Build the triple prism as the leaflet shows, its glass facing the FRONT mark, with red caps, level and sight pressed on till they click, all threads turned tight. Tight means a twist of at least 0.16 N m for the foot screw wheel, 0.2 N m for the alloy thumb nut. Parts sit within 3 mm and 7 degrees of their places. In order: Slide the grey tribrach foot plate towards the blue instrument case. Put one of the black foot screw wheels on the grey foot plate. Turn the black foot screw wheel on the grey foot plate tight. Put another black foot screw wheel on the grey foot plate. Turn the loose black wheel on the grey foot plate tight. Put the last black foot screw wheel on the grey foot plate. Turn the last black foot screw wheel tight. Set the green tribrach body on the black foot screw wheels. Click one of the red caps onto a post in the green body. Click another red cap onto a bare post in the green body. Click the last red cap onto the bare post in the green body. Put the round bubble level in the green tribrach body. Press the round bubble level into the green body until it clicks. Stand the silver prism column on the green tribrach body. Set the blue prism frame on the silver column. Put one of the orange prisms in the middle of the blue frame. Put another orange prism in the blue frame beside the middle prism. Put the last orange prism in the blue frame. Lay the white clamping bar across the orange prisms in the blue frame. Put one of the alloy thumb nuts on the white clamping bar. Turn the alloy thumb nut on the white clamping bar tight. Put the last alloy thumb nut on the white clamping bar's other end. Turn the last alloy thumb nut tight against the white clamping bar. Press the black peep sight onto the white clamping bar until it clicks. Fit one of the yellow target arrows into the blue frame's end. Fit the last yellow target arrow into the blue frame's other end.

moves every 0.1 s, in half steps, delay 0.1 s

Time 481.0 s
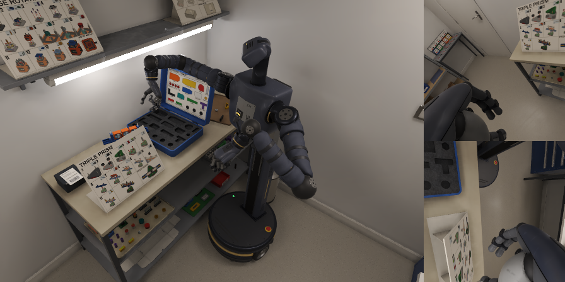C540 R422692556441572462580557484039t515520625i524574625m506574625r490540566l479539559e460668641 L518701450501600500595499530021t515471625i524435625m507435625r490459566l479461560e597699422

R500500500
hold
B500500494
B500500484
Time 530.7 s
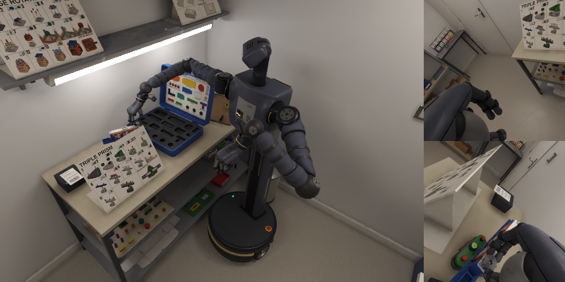C540 R394745590500600500422500437017t514531624i524564625m506562624r490541557l479540552e472677654 L521701449501600500594499533021t515471625i524435625m507435625r490459566l479461560e601699423

R502500498500564500500
R500500498500572500500
R500500496500582500500r500501499l500501499
R500500496500594500500
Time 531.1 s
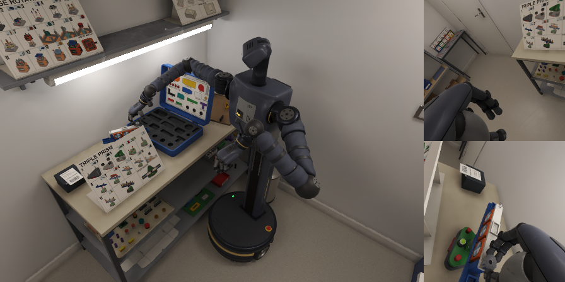C540 R394745590500600500402500482017t514531624i524564625m506562624r490542557l478541551e470677651 L521701449500600500594499533021t515471625i524435625m507435625r490459566l479461560e601699423

R498500496500604500500e444494445 Le500498500
R498500496502608500500
R496500496502610500500
R498504498502612500500
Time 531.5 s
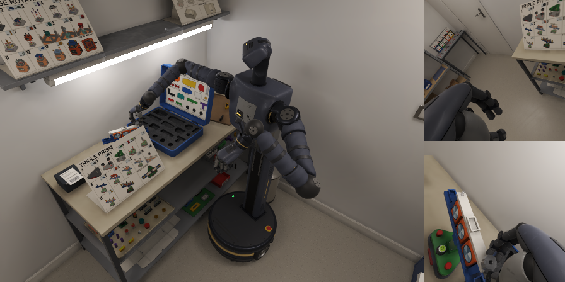C540 R394745589500600499411500546017t514531624i524564625m506562624r490542556l478542550e461676642 L521701449500600500594500533021t515471625i524435625m507435625r490459566l479461560e601698423

R498502500502612500500e443496411
R498504500500602498500
R498502498500588498500t505515496i498492498m500494498r500501500
R500504500500562498500t502507498i499496499m500497499
